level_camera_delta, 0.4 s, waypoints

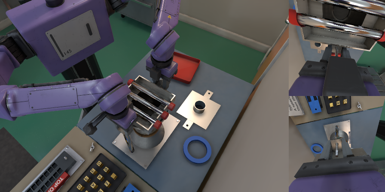R -99 571 249, 0 100 0, -80 0 60, 31. L 29 570 419, 0 100 0, -80 0 60, 31. Base. Camera 823, -5 84 54, 100 6 0

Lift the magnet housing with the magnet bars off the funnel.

R500475500500499500490 L500476500500500500469 B500500500
